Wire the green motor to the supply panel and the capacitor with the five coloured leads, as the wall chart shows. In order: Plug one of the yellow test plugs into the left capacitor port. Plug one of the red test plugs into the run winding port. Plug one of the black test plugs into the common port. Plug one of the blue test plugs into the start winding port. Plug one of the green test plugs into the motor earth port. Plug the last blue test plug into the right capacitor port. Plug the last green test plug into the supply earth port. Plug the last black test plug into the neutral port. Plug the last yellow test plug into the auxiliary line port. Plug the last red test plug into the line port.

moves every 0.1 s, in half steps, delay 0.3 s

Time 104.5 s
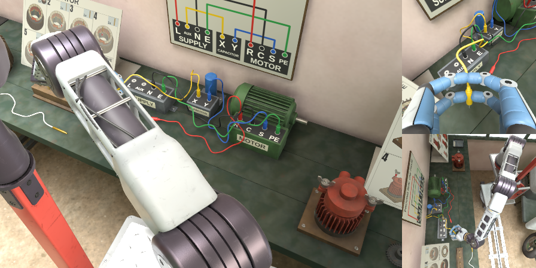C550 R437713478567559545543519412000t519494629i518503629m482510629r482489629e438620389

R532506542521474449500
R530508537518478455500
R524508530516480461500
R522510527512486471500
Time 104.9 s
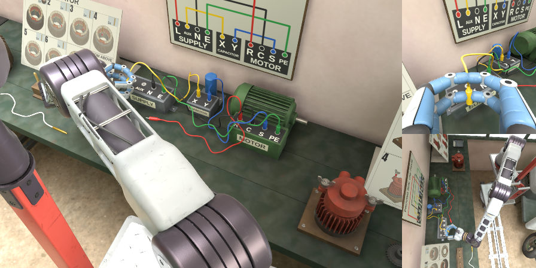C550 R444711488573525563563510423000t519494629i518503629m482510629r482489629e439635390

R525512528507492483500
R524510526
Rm500476482
hold
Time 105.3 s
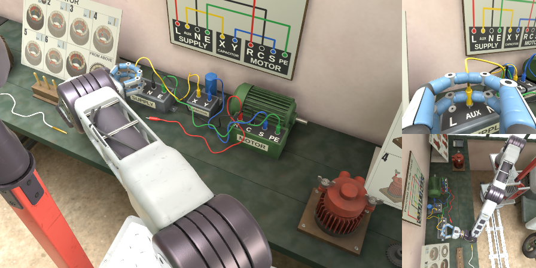C550 R449712494568502573573501432000t519494629i518503629m482510629r482489629e444646392

hold
hold
hold
R501506502
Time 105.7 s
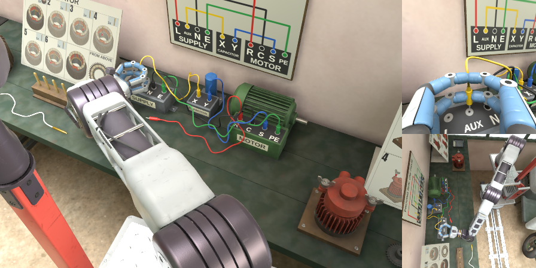C550 R451713497568500573573500432000t519494629i518503629m482510630r482489629e445648392

R499512503
R501518502
R500518500
R500518500
R500520500
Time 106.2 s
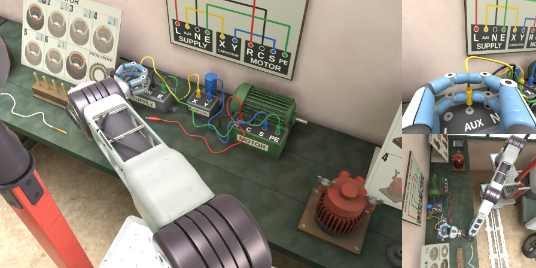C550 R451715497568500573573500432000t519494629i518503629m482510630r482489629e445651392

R502526499
R500524500
R502522499
R502518499
